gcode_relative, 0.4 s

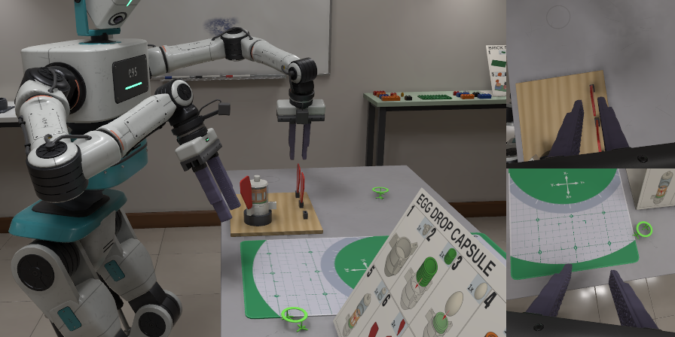R 439 -225 167, 42 -1 -91, -3 -100 0, 60. L 523 265 155, -7 26 -96, 97 25 -1, 24. Base. Camera 715 -1294 589, -20 94 -29, 98 20 -1

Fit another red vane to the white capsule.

T2 G91 G1 X2.2 Y4.3 Z-0.3 A0.2 B0.0 C0.4 S23.7
